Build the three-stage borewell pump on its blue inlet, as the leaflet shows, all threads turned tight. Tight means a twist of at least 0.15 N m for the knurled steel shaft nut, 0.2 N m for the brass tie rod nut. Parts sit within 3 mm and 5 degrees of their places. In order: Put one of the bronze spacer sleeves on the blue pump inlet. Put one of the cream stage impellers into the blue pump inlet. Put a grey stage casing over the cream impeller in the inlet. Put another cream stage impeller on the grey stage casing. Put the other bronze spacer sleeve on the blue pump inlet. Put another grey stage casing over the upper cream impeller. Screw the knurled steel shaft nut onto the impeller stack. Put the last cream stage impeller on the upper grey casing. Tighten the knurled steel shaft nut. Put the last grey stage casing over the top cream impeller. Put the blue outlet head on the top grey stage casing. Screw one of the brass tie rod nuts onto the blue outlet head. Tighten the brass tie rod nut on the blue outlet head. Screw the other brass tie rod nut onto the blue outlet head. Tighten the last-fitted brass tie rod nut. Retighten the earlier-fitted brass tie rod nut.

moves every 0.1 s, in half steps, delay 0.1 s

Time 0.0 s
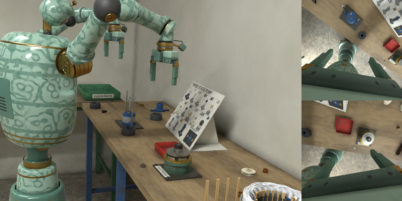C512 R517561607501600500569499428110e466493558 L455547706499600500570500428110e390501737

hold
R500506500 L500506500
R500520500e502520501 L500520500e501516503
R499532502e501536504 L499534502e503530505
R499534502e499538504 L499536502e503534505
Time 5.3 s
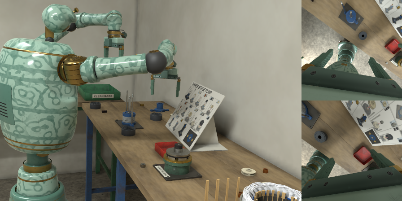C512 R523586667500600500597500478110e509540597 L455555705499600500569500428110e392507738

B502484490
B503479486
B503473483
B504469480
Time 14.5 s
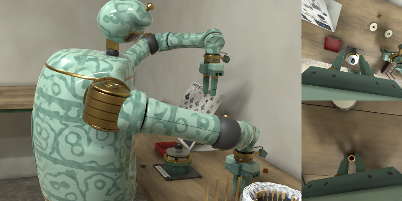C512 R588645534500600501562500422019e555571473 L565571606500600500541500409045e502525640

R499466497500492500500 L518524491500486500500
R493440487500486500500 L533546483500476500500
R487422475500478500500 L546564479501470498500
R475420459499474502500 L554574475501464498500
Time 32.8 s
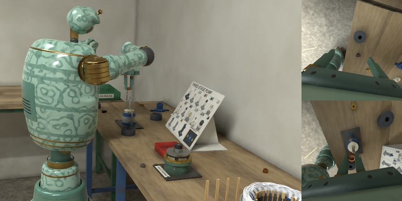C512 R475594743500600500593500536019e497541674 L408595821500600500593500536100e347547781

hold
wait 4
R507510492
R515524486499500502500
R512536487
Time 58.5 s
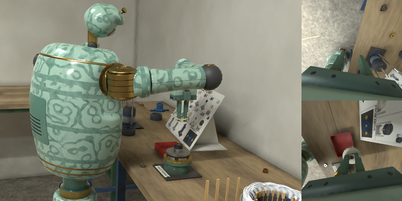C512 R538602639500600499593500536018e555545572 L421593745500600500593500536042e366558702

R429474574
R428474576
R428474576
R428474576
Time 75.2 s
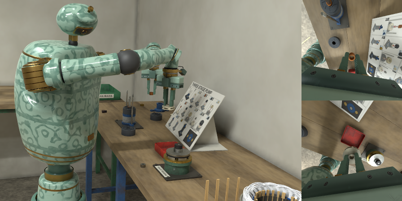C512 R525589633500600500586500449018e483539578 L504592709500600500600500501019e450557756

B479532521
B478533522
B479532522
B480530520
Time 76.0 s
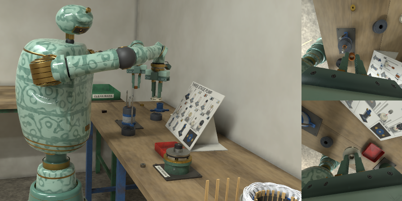C512 R511589678500600499592500460018e477539615 L481592750500600500599500514019e423557788

B493510507
B497505503
B498504502
B497508504
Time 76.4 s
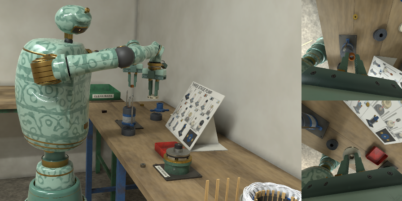C512 R509589682500600500592500461018e476539619 L478592754500600500599500515019e419557792

B495514508
B492519512
B490525516
B488529518
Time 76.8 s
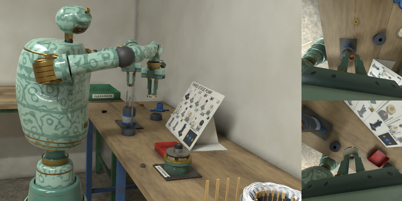C512 R507589692500600500593500464018e475539630 L474592763500600500598500518019e412557801

B487532519
B486535521
B485536522
B485536522
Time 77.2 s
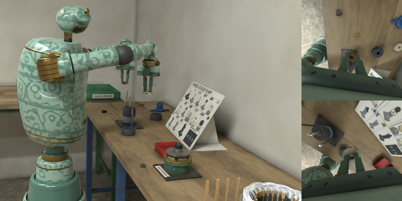C512 R500589714500600500595500470018e471539651 L462592783500600500597500524019e399557817

B486535521
B487533520
B488530518
B490525516
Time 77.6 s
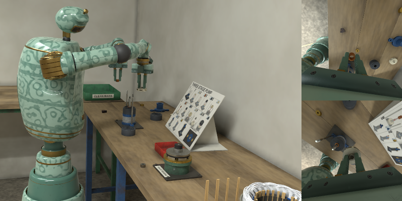C512 R490589738500600500597500477018e467539670 L448592805500600500595500531019e385557832

B492520513
B494515509
B496509505
hold
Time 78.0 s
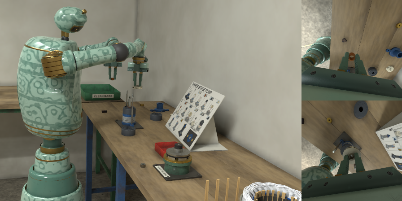C512 R486589748500600499598500479018e465539680 L442592813500600500594500533019e377557839

hold
hold
hold
hold
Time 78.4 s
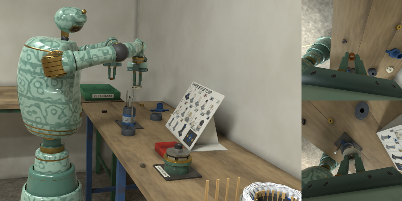C512 R486589748500600500598500479018e465539680 L442592813500600500594500533019e377557839

hold
hold
R490498497
R480498496500498500500
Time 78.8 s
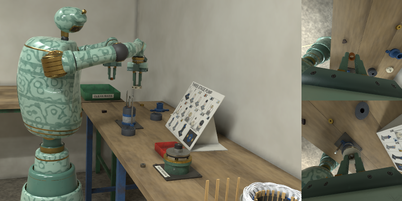C512 R486589748500600500598500479018e465538679 L442592813500600500594500533019e377557839

R472498495500496500500
R470498495
R477500495502498501500
R484500497
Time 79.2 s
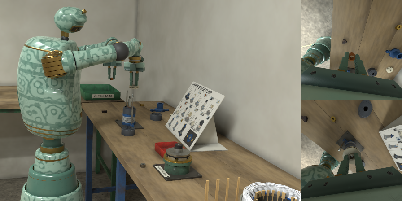C512 R480589747501600500598499481018e466537676 L442592813500600500594500533019e377557839

hold
hold
hold
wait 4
R494508486
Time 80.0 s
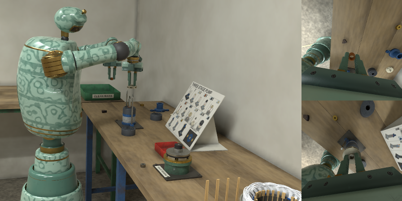C512 R479589747500600500598500482018e466537676 L442592813500600500594500533019e377557839

R490520472500498500500
R490532465499498502500
R491540470
R493540483
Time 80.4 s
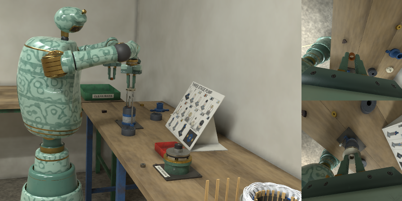C512 R477594741500600500598500482018e470540669 L442592813500600500594500533019e377557839

R497532495
R498526499
R498526499
R500526500
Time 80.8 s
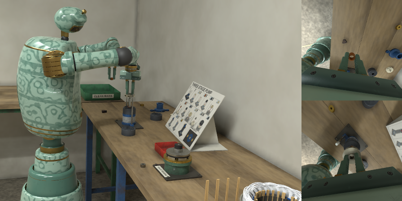C512 R476602740499600500598501482018e471544669 L442592813500600500594500534019e377557839

R500530500
R498540499
R498550499
R496544499
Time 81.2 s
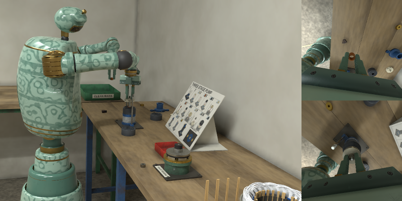C512 R477610740500600500598500482018e471549669 L442592813500600500594500533019e377557839

R496530501
R496514501
hold
hold
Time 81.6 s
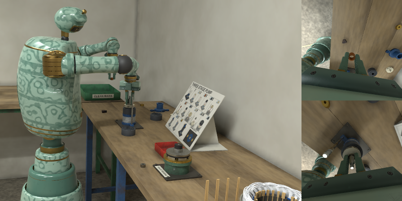C512 R477615740500600500598500482018e471552669 L442592813500600500594500533019e377557839

R496502499502498501513
hold
R498500499500500500500
hold
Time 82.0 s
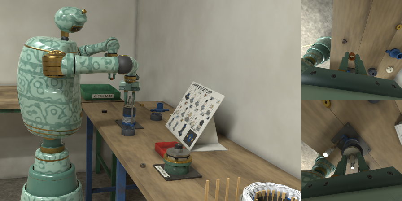C512 R477615740500600501599500483031e471552669 L442592813500600500594500533019e377557839

hold
hold
R500486500500494500500 L511498491
R500466500500488500500 L528500477
R501438498500478500500 L549500459
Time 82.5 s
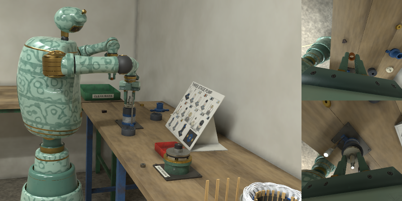C512 R476613740500600500599500486031e471550669 L444592812500600500594500534019e381556839

R500418494498468499511 L564500445
R503416471498462499500 L568500429
R505430445500462500500 L564500422499498497500
R509458417500460500500 L559500414
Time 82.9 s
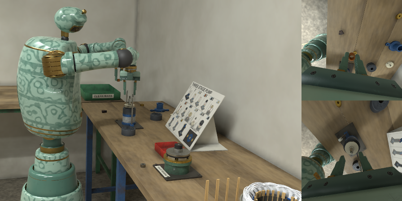C512 R477597736500600500599500511042e473542662 L457592799499600501594501534019e401548839

R510484401499460502500 L552500407
R513498393499460502500 L543500404
R513500391497460501500 L535502402e592480462
R509500392497460501500 L527502400e587480456
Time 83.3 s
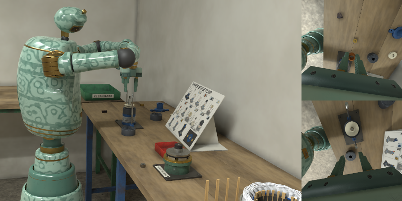C512 R479593715500600501592499540042e476543641 L468592779500600501594500534019e422543832

R509502392499460502500 L524500398498498499500
R511504392499460502500e488530400 L522500398
R511502392498460499500e480530404 L523502400
R511502392498460499500 L519502412
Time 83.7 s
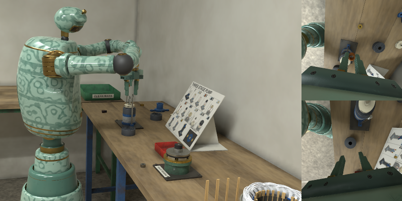C512 R481593692500600501575499566042e473549618 L473593757499600501594500535019e441541819

R510500394497460501500 L515500427
R509502392497460501500 L509500451
R509502392499460502500 L505500472
R511502392499460502500 L502500488
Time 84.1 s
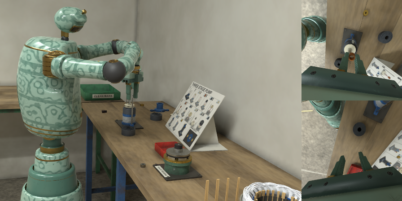C512 R484594666500600501549499587042e464554598 L476593743500600500594500535019e449540810

R510502394498462499500
R510502394498462499500e441526433
R508502394499460502500
R511502392499460502500
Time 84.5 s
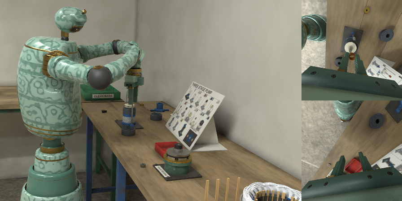C512 R486594646500600501525499597042e451559583 L476593743500600500594500535019e449541810

R511502392500460500500
R510502394498460499500
R510502394498460499500
R510502394500460500500
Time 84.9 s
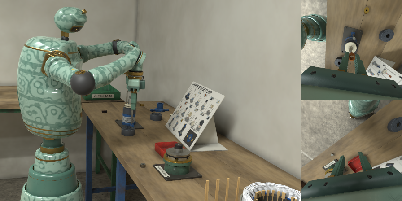C512 R488594623500600501495499600042e438561574 L476593743500600500594500535019e449541810

R510502394500462500500
R509502398498462499500
R508500408498464499500
R507500431500472500500
